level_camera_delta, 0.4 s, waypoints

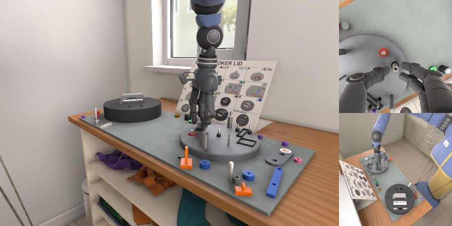R 105 215 663, -4 99 9, -21 -10 97, 24, tips 0 -25 176, 15 23 178, -15 20 177. Base. Camera 278, 0 27 96, 100 1 0

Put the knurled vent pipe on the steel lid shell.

R500497500500500500503t500499500i500501500m500504500 B500500500
